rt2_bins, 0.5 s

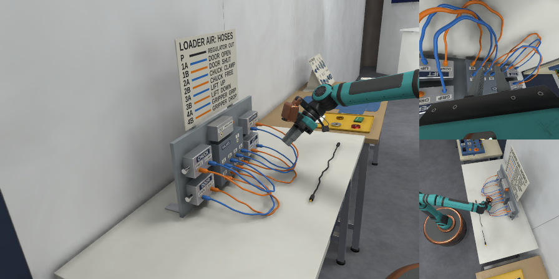R 679 84 157, 42 57 -71, -81 59 0, 24. Camera 63 1135 650, 66 -66 -36, -73 -68 -8

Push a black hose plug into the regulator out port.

0 66 147 92 129 128 202 198
